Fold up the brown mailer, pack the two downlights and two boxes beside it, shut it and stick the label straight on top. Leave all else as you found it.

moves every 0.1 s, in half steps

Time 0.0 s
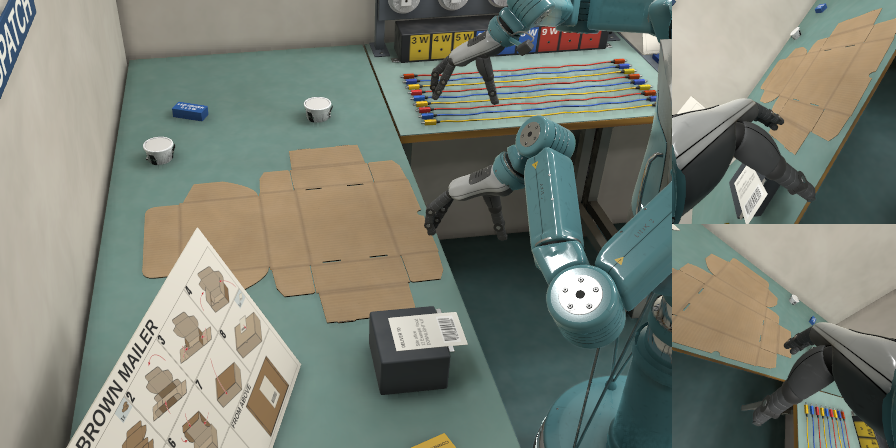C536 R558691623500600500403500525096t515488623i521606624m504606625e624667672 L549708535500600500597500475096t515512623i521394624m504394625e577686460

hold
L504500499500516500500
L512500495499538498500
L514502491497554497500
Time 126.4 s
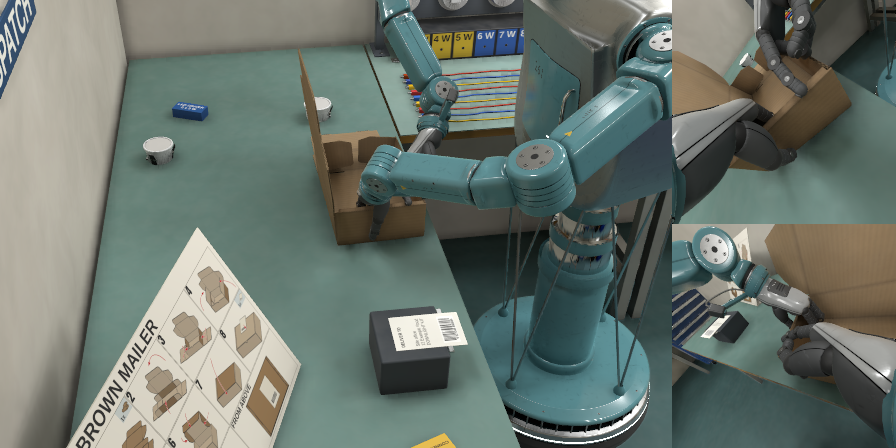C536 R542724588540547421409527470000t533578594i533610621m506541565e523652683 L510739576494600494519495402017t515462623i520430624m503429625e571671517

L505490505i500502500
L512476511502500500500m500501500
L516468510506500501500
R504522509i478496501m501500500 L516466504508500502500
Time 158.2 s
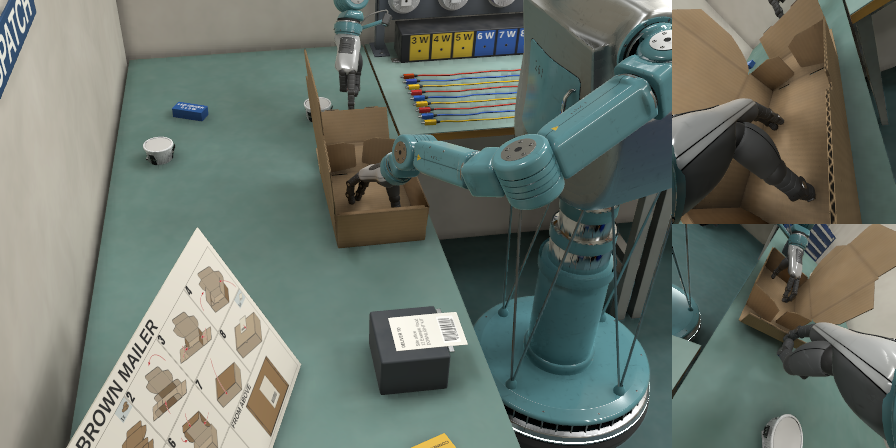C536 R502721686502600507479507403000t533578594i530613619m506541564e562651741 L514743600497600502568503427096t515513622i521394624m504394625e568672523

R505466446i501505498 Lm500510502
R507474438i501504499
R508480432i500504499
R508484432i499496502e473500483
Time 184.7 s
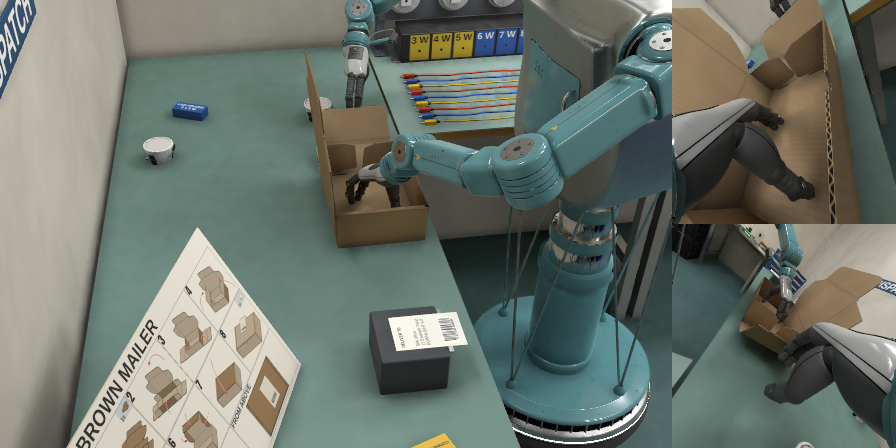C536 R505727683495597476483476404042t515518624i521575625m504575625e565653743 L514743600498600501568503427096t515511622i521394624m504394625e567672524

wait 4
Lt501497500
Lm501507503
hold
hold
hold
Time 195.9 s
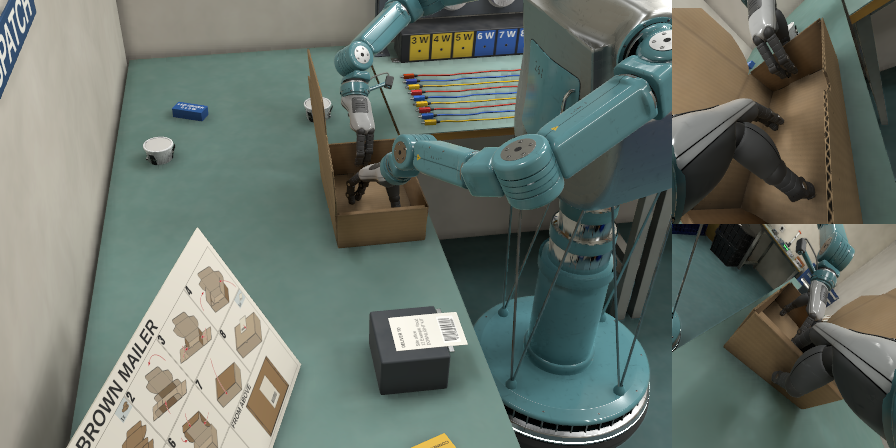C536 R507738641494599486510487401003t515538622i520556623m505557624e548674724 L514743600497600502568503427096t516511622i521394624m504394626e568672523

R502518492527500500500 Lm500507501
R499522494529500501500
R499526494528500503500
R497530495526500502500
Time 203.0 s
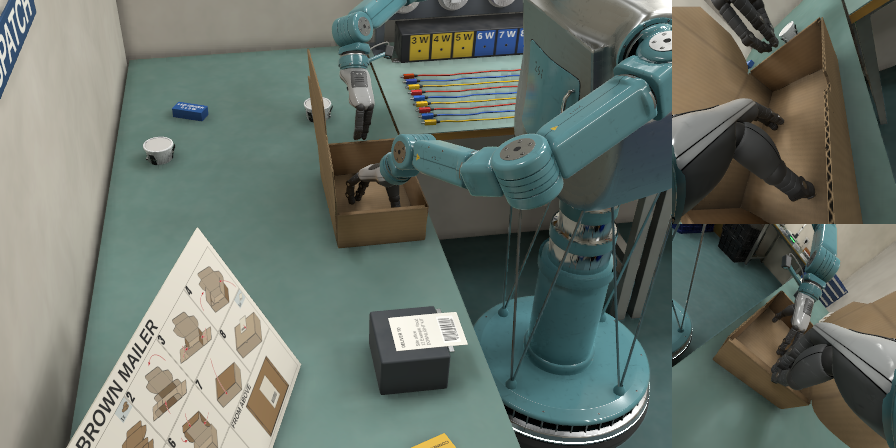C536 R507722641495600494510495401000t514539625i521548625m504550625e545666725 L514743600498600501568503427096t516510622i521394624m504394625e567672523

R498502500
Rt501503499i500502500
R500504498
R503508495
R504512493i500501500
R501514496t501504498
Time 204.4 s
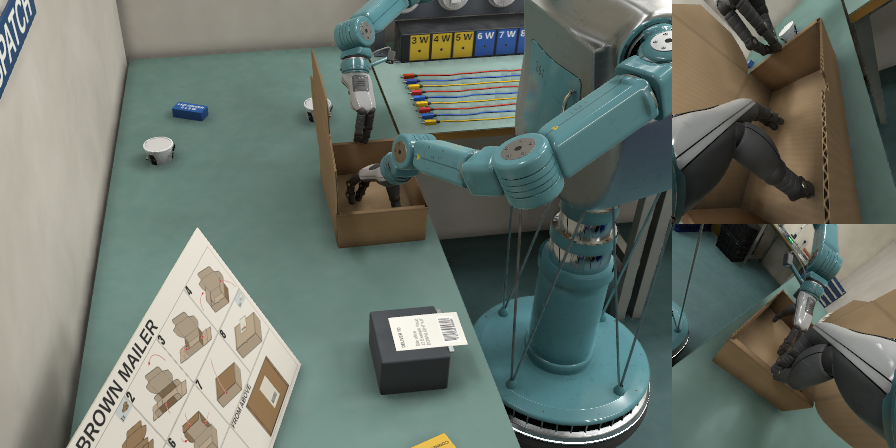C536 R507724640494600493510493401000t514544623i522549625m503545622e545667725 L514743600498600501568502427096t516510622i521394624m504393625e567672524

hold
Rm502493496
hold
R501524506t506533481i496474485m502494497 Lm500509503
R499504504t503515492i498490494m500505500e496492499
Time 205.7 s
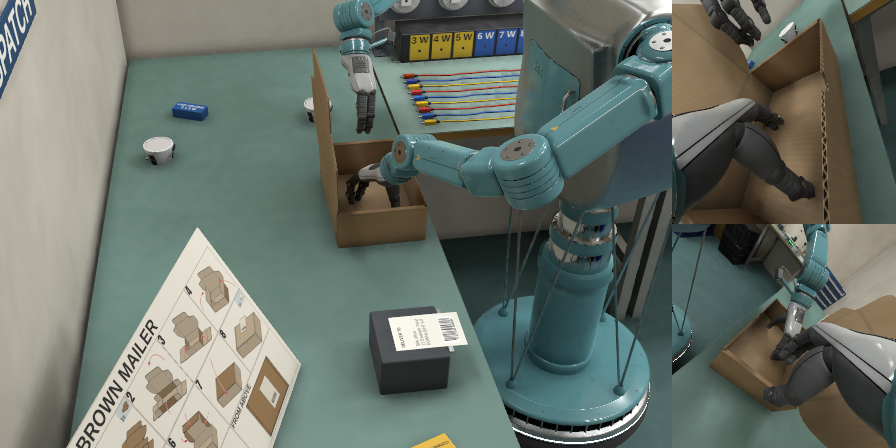C536 R508713642495600494511495401052t515513624i521580625m504580626e544663726 L514743600497600502568503426096t516511622i521394624m504394626e567672523

R493484581t500495500i500505500m500505500
R486480600499504496500t500490500i500510500m500510500
R477484595496510491500t500485500i500515500m500515500
R476496574492524482500t500483500i500517500m500517500 Lm500508501
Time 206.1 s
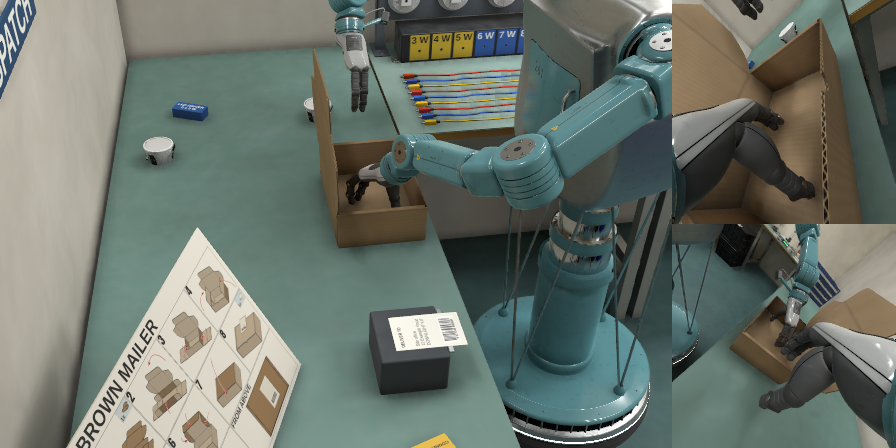C536 R505710662499600492505492400077t515501625i521593626m504593626e553658735 L514743600497600502568503426096t516511622i521394624m504394626e568672523

R482506551486538472500t500483499i500515499m500516500
R484510539484544465500i500509498
R484510533484544465500t500495499
R482508531484544465500
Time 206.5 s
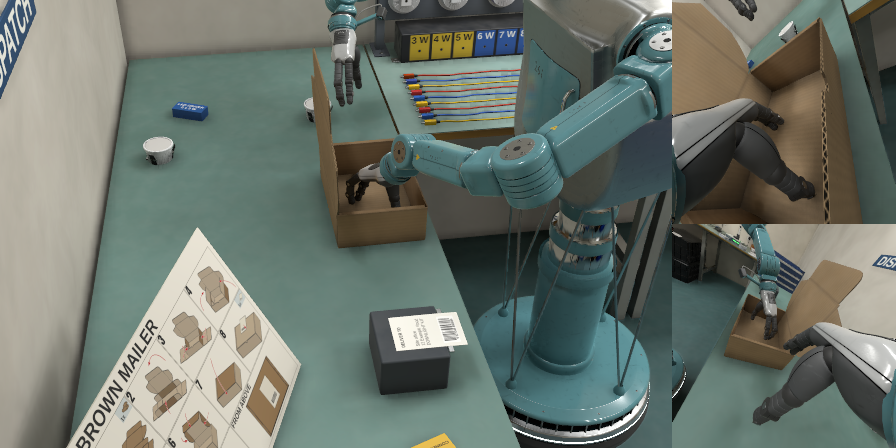C536 R502711670519595477470483406096t515488623i521603625m504606626e558657738 L514743600498600501568502426096t516511622i521394624m504394625e567672524

R481508528484546465500
R478508524484546465500 Lm500508502
R475508517483544467500
R472506506483544467500e500500500
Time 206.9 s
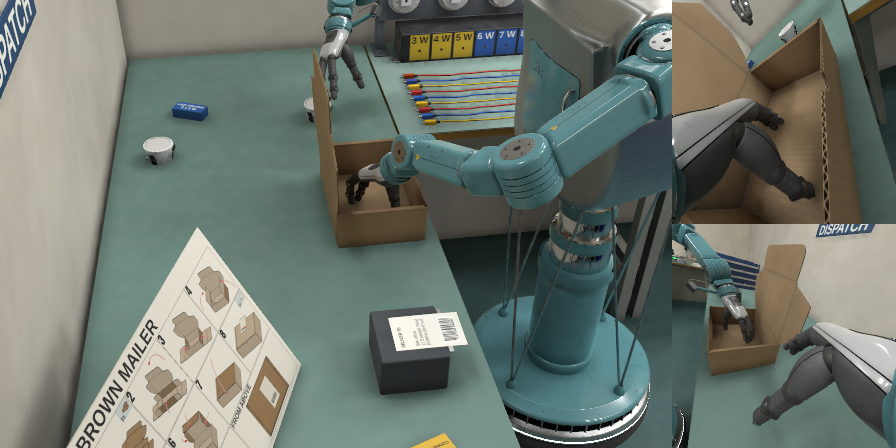C536 R498712674530585456437484424096t515488623i521603625m504606626e560657739 L514743600498600501568502426096t516511622i521394624m504394625e567672524

R468506496484544465500e495502497
R464506485484544465500 Lm500508503
R465506473483544467500
R467506457486540472500
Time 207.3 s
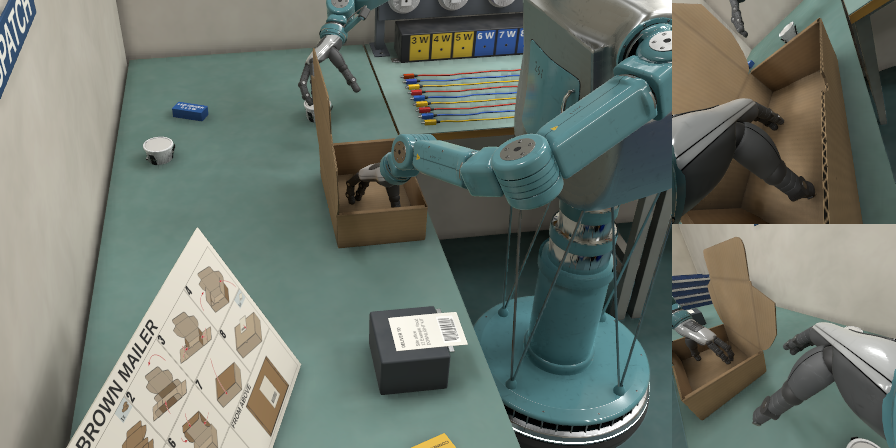C536 R491712669532570436413495451096t515488623i521603625m504606626e559659738 L514743600497600501568503426096t516510622i521394624m504394625e567672523

R471510440487532476500
R488512421493518486500 Lm501508502
R506514415
R507508444500502500500
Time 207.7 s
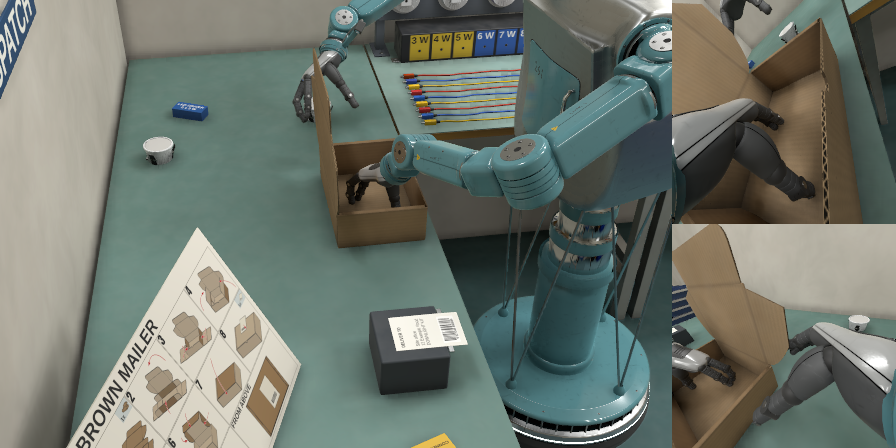C536 R490714653531564430408501461096t515488623i521603625m504606626e554662735 L513743600497600502568503427096t516510622i521394624m504394626e567672523

R503504480
Lm500508502
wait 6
Lm500507501
hold
hold
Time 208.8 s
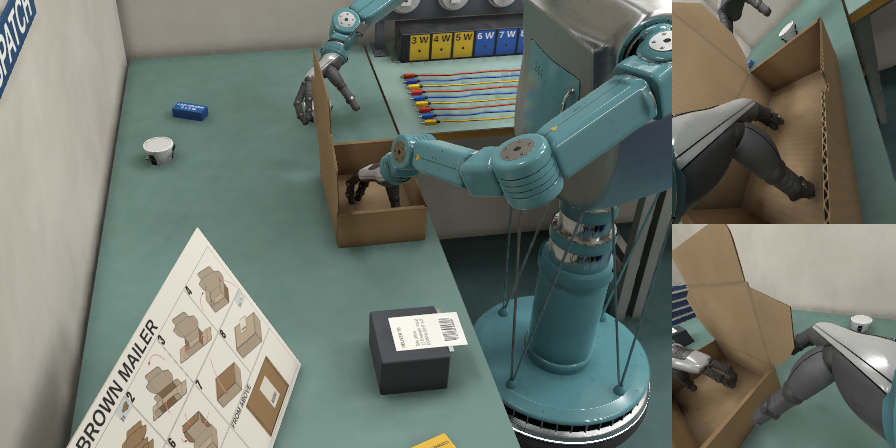C536 R490714652530564429408500461096t515488623i521603625m504606626e554662734 L514743600498600501568503427096t516511622i521394624m504394625e567672523

R516502502
R535500506 Lm499507502
R544500506
R543500500i500503499
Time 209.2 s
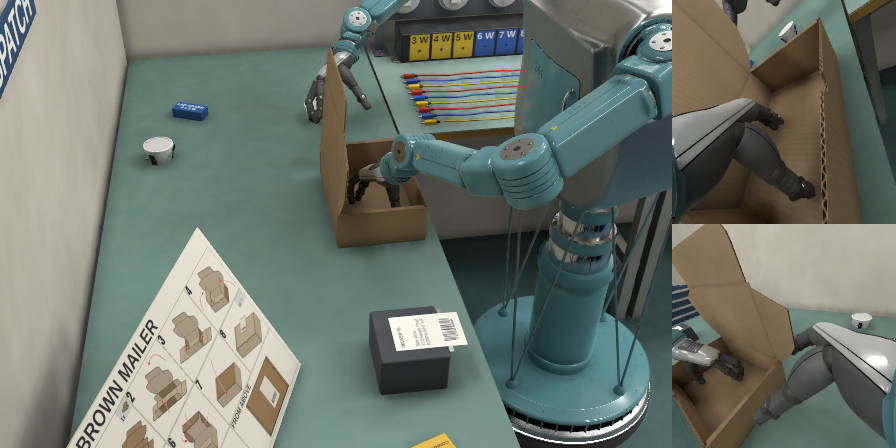C536 R497714653530564429408500461096t515488623i520604625m504606626e558660737 L514743600498600501568502426096t516510622i521394624m504394625e567672523

R542500489i501503499
R542498479
R540500470
R534500461m501500499 Lm500507503
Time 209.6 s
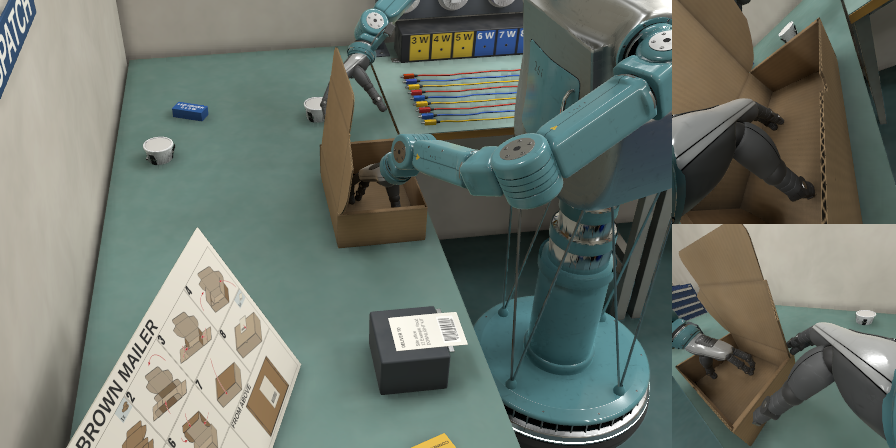C536 R506713649529564429407500462096t515488623i519610623m504606626e561658740 L514743600498600501568502426096t516511622i521394624m504394625e567672523

R524500452i503496502e482498490
R513500447i504495502e471498483
R501500445
R493502445i504495502
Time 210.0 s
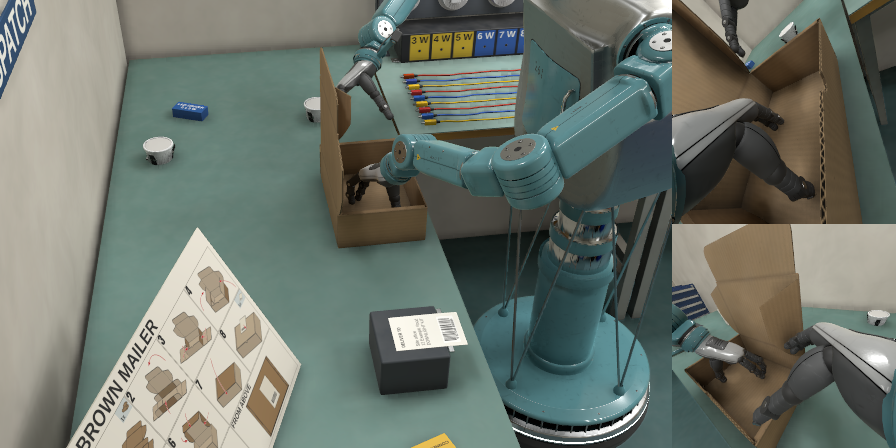C536 R508713639530564429408500462096t515488623i521604625m504606625e557657737 L514743600497600502568503426096t516510622i521394624m504394626e568672523

R481502452i503498501m500500501
R472502461i502500500
R470502470i501502499
R473502477i499502499
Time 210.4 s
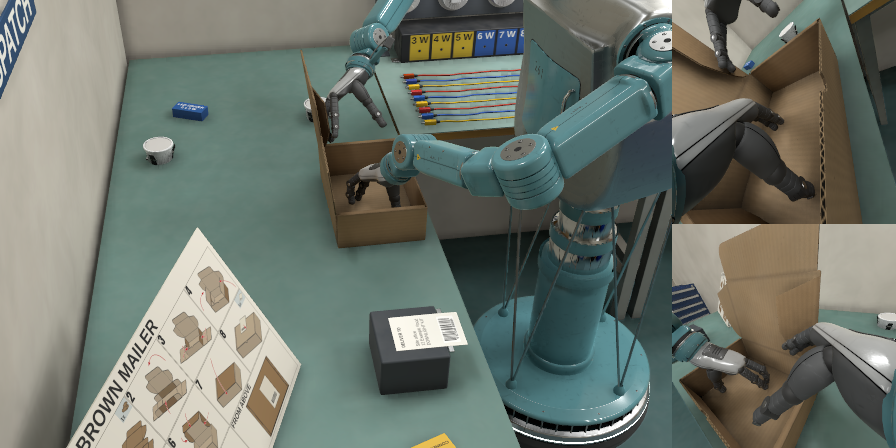C536 R503713632530564429408500461096t515488623i523601626m504604626e550659732 L514743600497600501568503426096t516510622i521394624m504394626e568672523

R477502486i498504498m500503499
R483502492
R488502497 Lm501507501
Rm501505498
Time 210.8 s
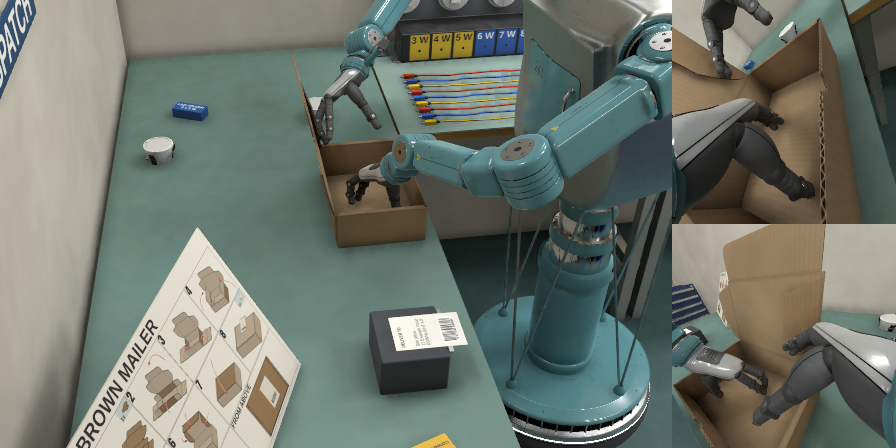C536 R501714631530564429408500461096t515488623i521601626m504603626e548660730 L514743600497600501568503427096t516510622i521394624m504394625e567672523

hold
Rm501506498
R498500500m501507499 Lm500507502
R516498502
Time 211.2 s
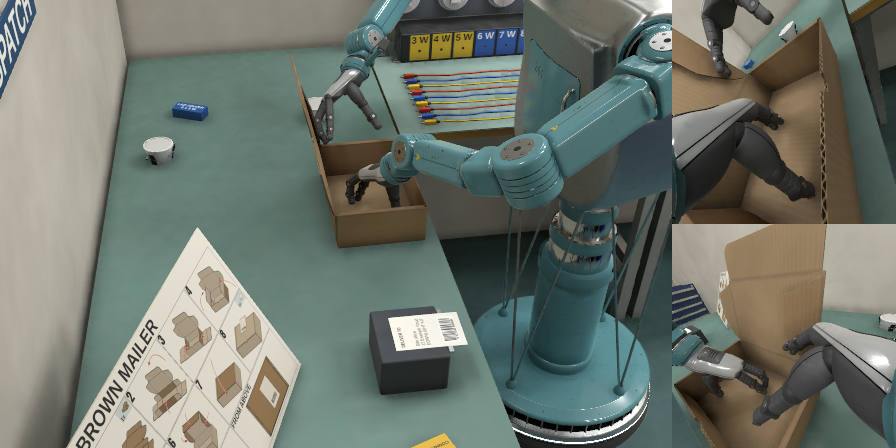C536 R502714631530564429408501461096t515488623i521601626m505606625e548660730 L514743600498600501568502427096t516510622i521394624m504393625e567672523

R539496507m500506499
R565494511
R586492512 L508526494
R589488515m500501500 L508494494
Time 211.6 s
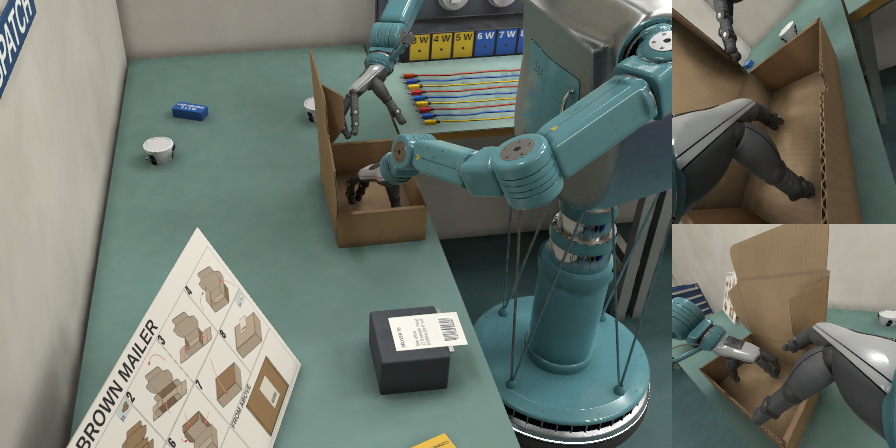C536 R517712633530564429408500461096t515488623i521601626m504610624e554656736 L514743600498600501568502427096t517510622i521394624m504393625e567672523

R584486520m500499500 L507450496
R553490502510490509500m500497501 L500402498t499501501
R510498476524476522500m500496501 L500380498t497503501m500497499e491428479
R480506456532466530500 L508390477500500498500t497503500m500494499e504430464
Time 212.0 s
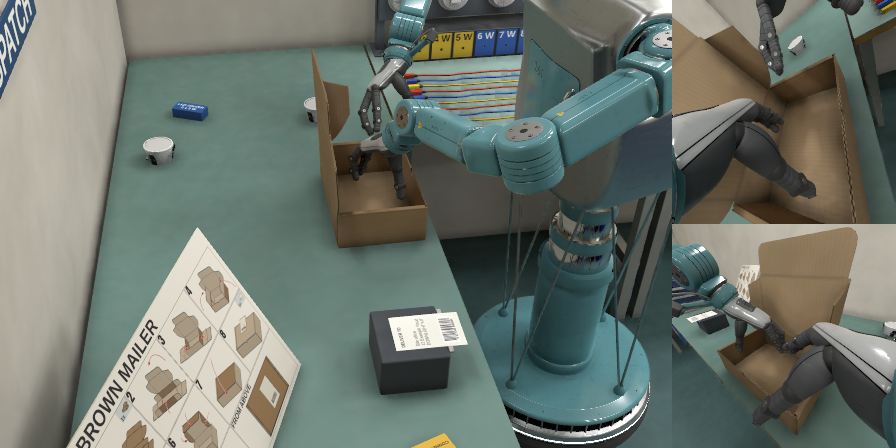C536 R524711632530575440413496451096t515488623i521601626m504607625e559656739 L515723599499600500568501427096t516511623i521394624m504398626e566662519

R470506454534464531500 L518410449503498497500e526442444
R474504455534466531500 L533440422514488491500t499501500m500497499
R474502453533466533500 L543468405530476485500
R472504452533466533500 L547486398540468479500
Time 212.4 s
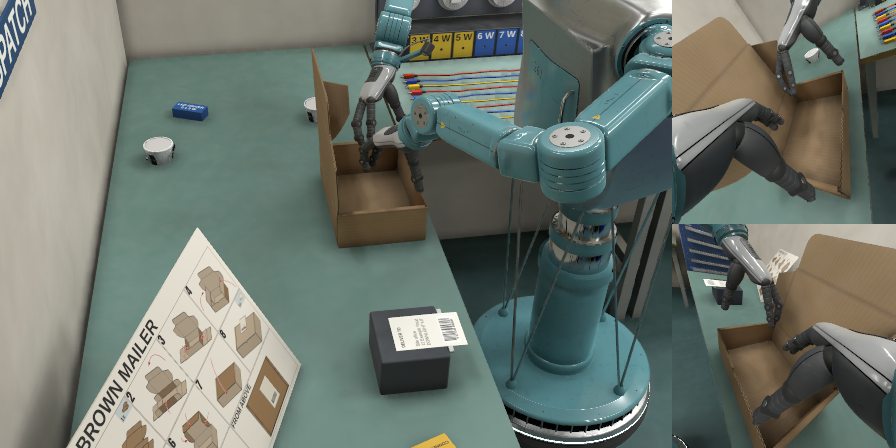C536 R518712623522592469430492429096t515488623i521601626m504607625e544657727 L522711582506599515577505436096t515512623i521394624m504394625e578655504

R472506452533466533500 L545492398542466477500
R476516461533468533500 L534492399544464478500
R479532474534468531500 L518494397544464478500
R487560487525474523500 L494498398542466477500
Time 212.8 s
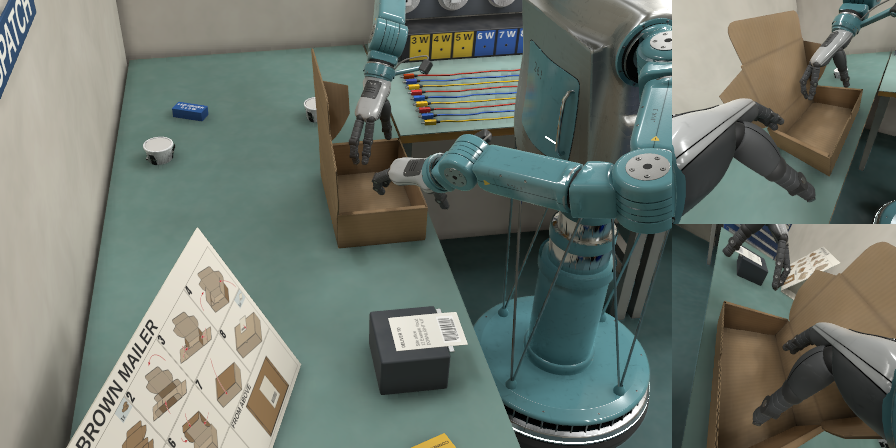C536 R512717617504600496451499413096t515488623i521601626m504607625e533656713 L528709561513587548592508461096t515512623i521394624m504394625e601658489

R493588494513486513500 L469504404542466477500
R498602500 L445508419542466479500e505524503
R500600502501498502500 L428510433540468481500
R502578500 L413514469528478486500
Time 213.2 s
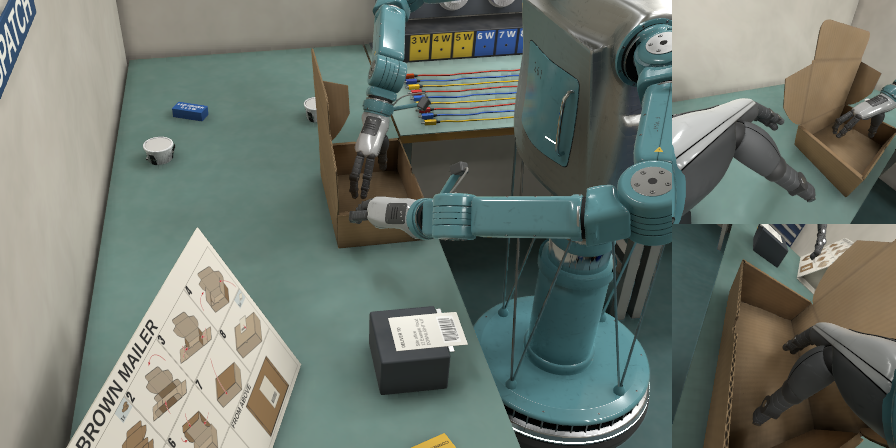C536 R512738617500600501455501411096t515488623i521601626m504607625e532665707 L515710546510566574599501485096t515512623i521394624m504394625e604664489

R502550500 L407520513512490493500
R500528500 L427518555
R500518502 L462516583
R501518502 L488510569
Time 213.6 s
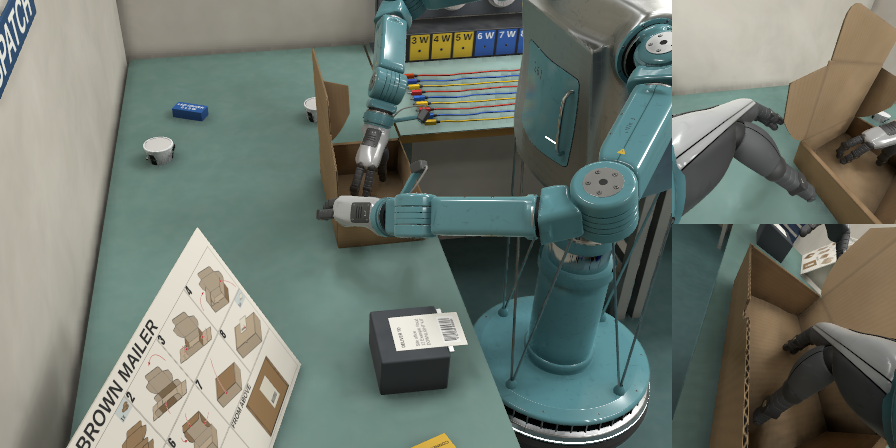C536 R512743617499600499455499411096t515488623i521601626m504606625e533670706 L503714558510564576599500487096t515512623i521394624m504394625e590669498

R501522502 L496504532
R501522502503502497500i500505498 Le498492500
Ri500506498
Ri500507497
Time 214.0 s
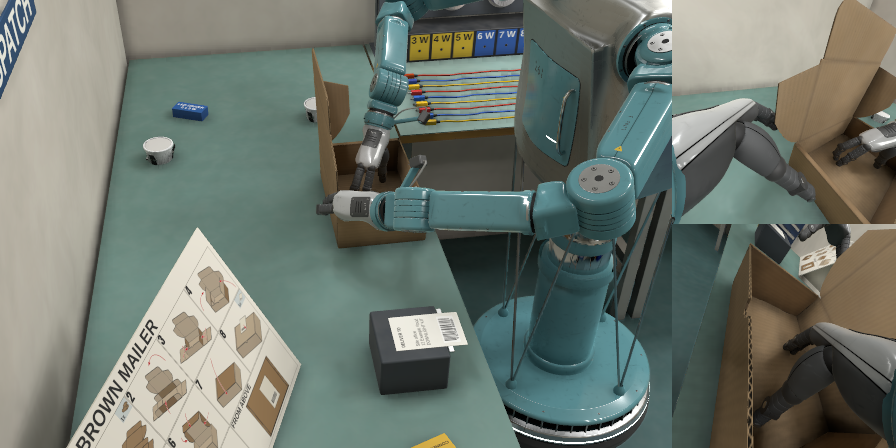C536 R512743617498600498455497411096t514487623i521603625m504605624e534671707 L503713560510564576599500487096t515512623i521394624m504394625e589668498

Rm499502502
Rt501502501i500503499m499503502
Ri500502500
Rm499504501 L496502499
hold
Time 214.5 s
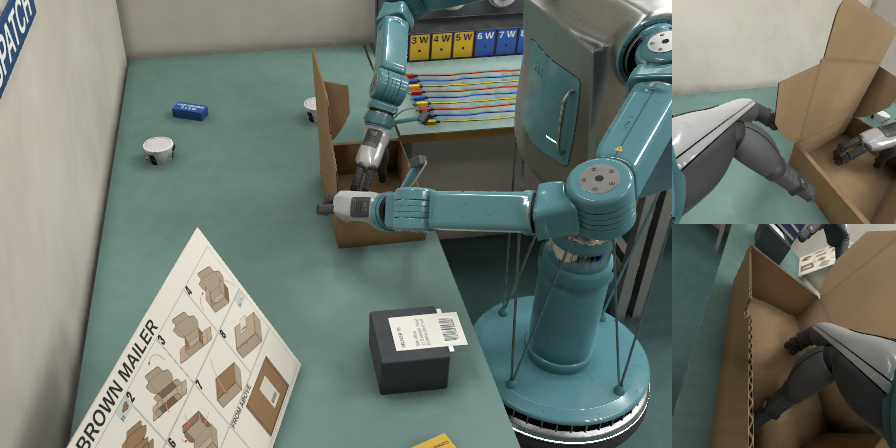C536 R512743617498600497455496411096t515487623i521605624m504605625e534671707 L503714560510564576599500487096t515512623i521394624m504394625e589668499

Rt502502501m499505501 L496502499
hold
Rt502503501m499505500
Rm499506500
hold
Rm499506500
hold
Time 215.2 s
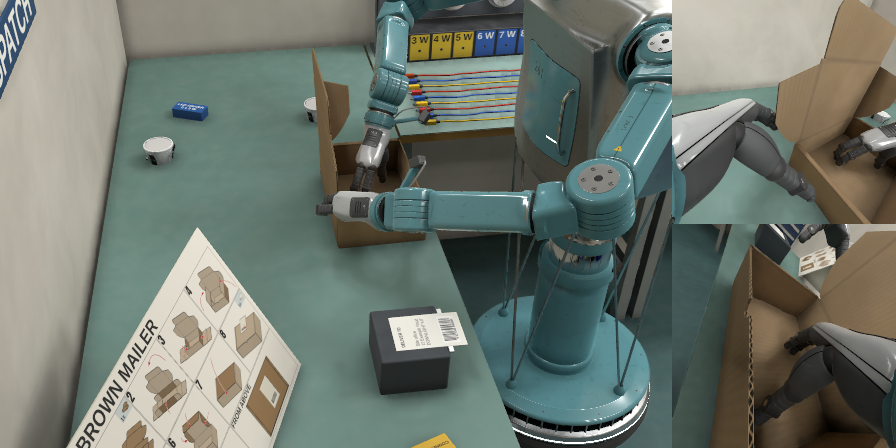C536 R512743617498600497455497411096t515488623i521606624m504605625e534671707 L503714560510564576599500487096t515512623i521394624m504394625e589668499

Rm499506500
Rm499507500
hold
hold
L515502499
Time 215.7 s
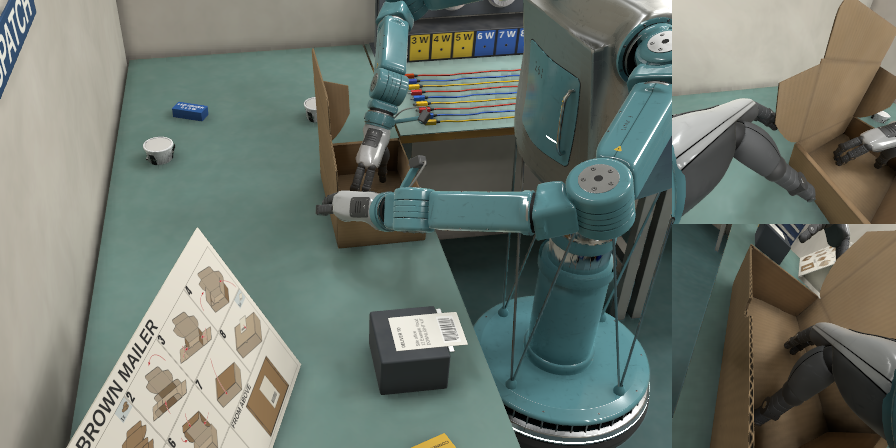C536 R512743617498600497455497411096t515487623i521606624m504605625e534671707 L503714560510564576599500487096t515512623i521394624m504394625e589668499

R501522502 L534502504
Rm499508499 L541502508
Rt502503501 L540500512
L538500521
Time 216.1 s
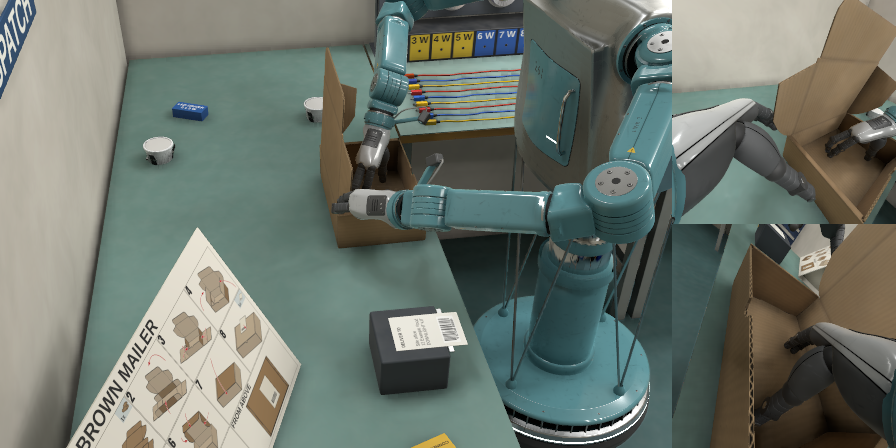C536 R512743617498600498455497411096t515487623i521606624m504609625e534671707 L511713561509565576599500488096t515512623i521393624m504394625e595667494

L534500531
Rm499502501 L528500539
Rm499499501 L522500546i501504502e490482500
Rm500497502 L510500554i503505502
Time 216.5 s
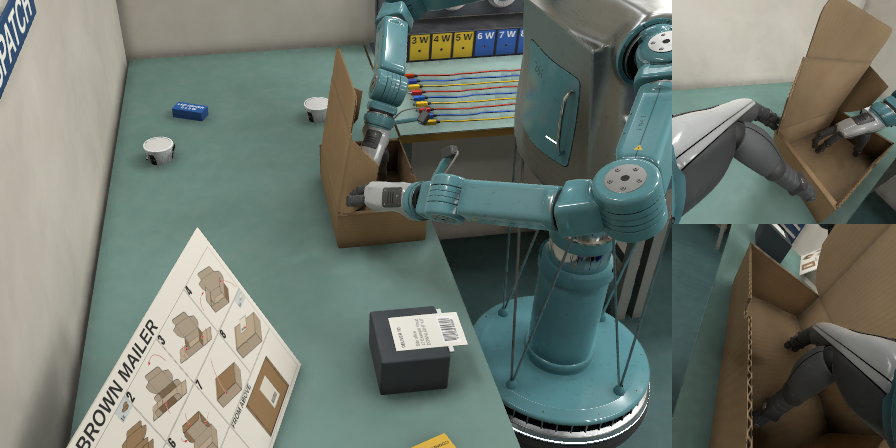C536 R512743616499600498455498411096t515486622i521606624m503613624e534670706 L517713568508565576599500489096t515512623i519391623m504393625e597664493

Rt503505501m500495502 L499500557i503506502
Rm500494502 L487502554i504504502
Rt503506502m500493502 L478502550
Rm500491503 L468502540
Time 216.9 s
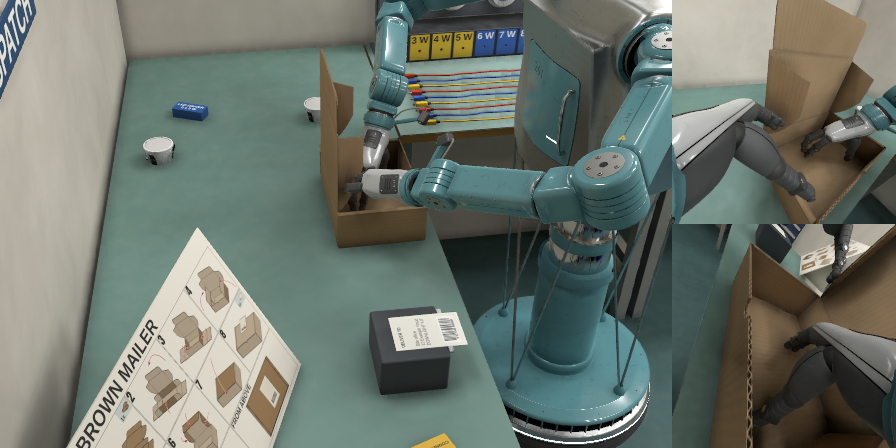C536 R512743616498600498455498411096t515486622i521606624m503613624e534670706 L515713578509564576599500488096t515512623i521399626m504393625e589661496

Rt503507502m501490503 L464502530i502497499
Rt503508502m501489503 L464502520i502496499
Rt503509502m501488503 L466502514i500497499
Rt503510503m501486503 L473502508i498498499m501497500
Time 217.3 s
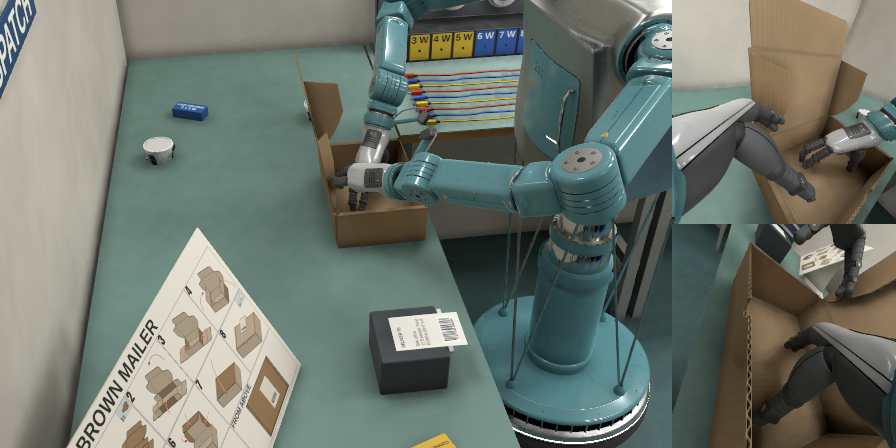C536 R512743616498600498455498411096t515486622i521606624m504613624e534670706 L509714583510564576599500488096t515512623i523395624m503396626e583663501

Rt503511503m501485503 L483500504
Rt503512503m501484503 L490500500m501495499
Rt503512503m501483503 Lm501494499
Rm501482503
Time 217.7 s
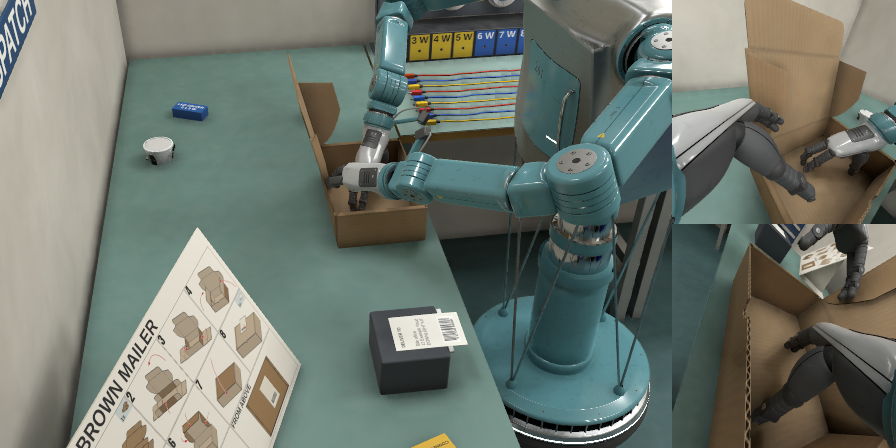C536 R511743616498600498455498411096t516488623i521606624m504610625e534670706 L507714583510564576599500488096t515512623i521394624m504397626e582664502

Rt502510502m501482502 Lm501493498
Rt501508502m501483502 L496500501m501493498
Rt501507501 L516498504m500492498
R504520507t501505501m500486503 L538494505e510466482
R504500507t501504500 L550494506m500494498
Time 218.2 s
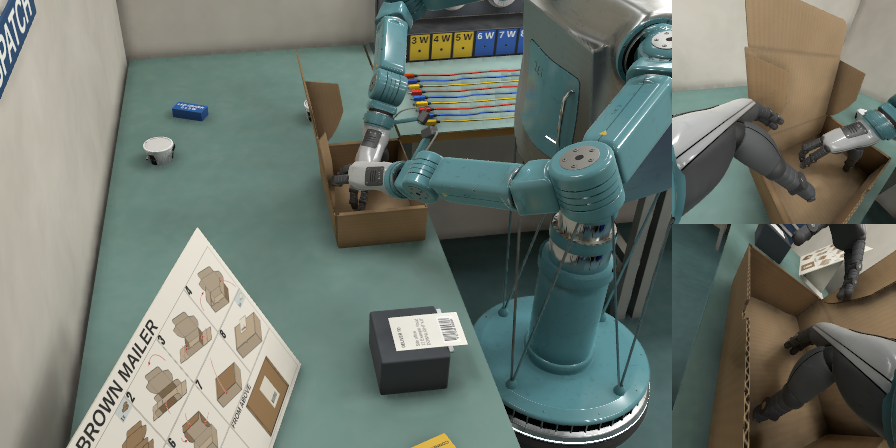C536 R511743616498600498455497411096t516490623i521606624m504604625e534670706 L512713584510564576599500488096t515512623i521394624m504391625e584660500

R504478507t500502500m500489503e493476502 L556494507m500497499e513456480
R501458506t499498500 L557494510m501499500e528490478
R500436502t498495500m500506499 L563490511m500501500e549530475
R500412498m500511498 L573490505m500502501e567542471
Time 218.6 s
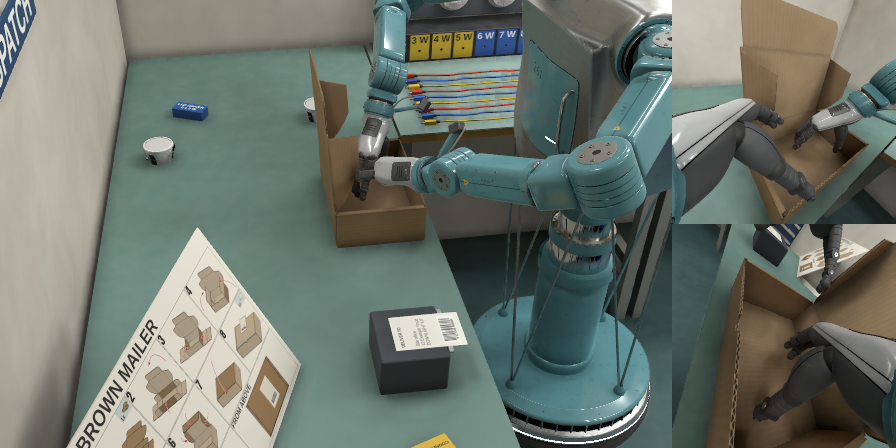C536 R512735617500600500454500411095t516490623i521606624m504595628e532665708 L524712585510565576599500488096t515512623i521394624m504389624e590658495

R500394498m500511498 L570488500m500504501
R500396500 L543494500
R500414500m500503499 L514498501
R500452502 Lm500501500
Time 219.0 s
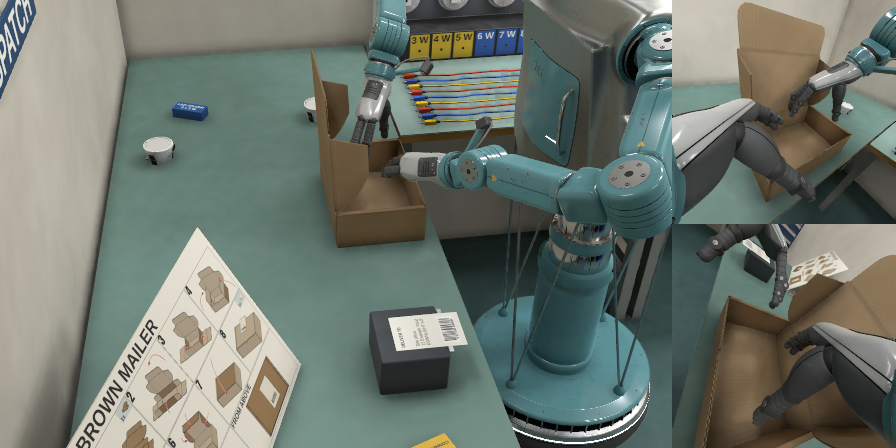C536 R512714617500600500454500411096t515488623i521606624m504606626e531654710 L533710585509565576599500488096t515512623i521394624m504393625e599662491

hold
hold
hold
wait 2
R500500498 L502500500
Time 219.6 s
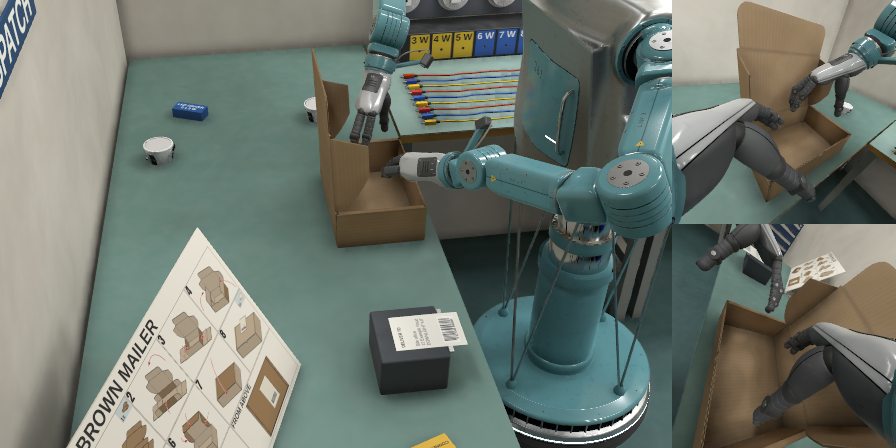C536 R512712617500600500454500411096t515488623i521606624m504606625e531653711 L533710585510564576599500487096t515512623i521394624m504393625e598662491

hold
hold
R523500541t500501500i500496501m500499500 L500500475483514510500t500499500i500503501m500502500
R546502583i500495502 L500500449466528521500t500494501i500512501m500507500
